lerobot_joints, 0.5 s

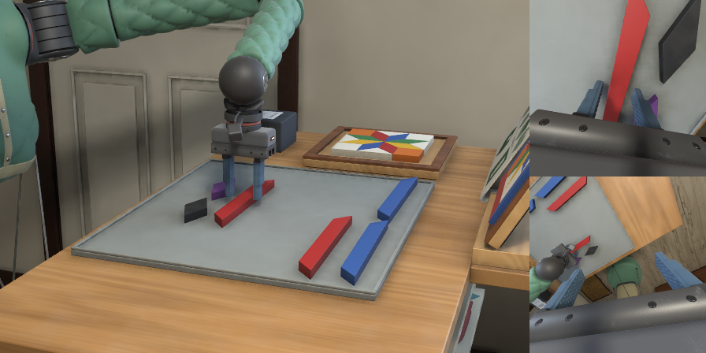R joints 120 30 -91 87 -65 105 -120, 774 -78 449, 0 0 -100, 0 -100 0, 110. L joints 107 46 -114 113 96 -74 -9, 718 190 38, 0 -1 -100, -95 -30 0, 45. Torso joints 530. Camera 1659 -901 508, -60 74 -29, 77 63 0
{"right_j1.pos": 119.9, "right_j2.pos": 29.7, "right_j3.pos": -91.1, "right_j4.pos": 86.9, "right_j5.pos": -64.7, "right_j6.pos": 104.6, "right_j7.pos": -119.8, "right_grip.pos": 100, "left_j1.pos": 106.6, "left_j2.pos": 45.8, "left_j3.pos": -113.7, "left_j4.pos": 112.6, "left_j5.pos": 96.0, "left_j6.pos": -74.2, "left_j7.pos": -9.1, "left_grip.pos": 41, "t1.pos": 529.7}

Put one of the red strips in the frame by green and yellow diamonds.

{"right_j1.pos": 119.9, "right_j2.pos": 29.7, "right_j3.pos": -91.1, "right_j4.pos": 86.9, "right_j5.pos": -64.7, "right_j6.pos": 104.5, "right_j7.pos": -119.8, "right_grip.pos": 100, "left_j1.pos": 106.1, "left_j2.pos": 45.8, "left_j3.pos": -113.8, "left_j4.pos": 112.5, "left_j5.pos": 95.7, "left_j6.pos": -74.0, "left_j7.pos": -9.0, "left_grip.pos": 17, "t1.pos": 529.8}
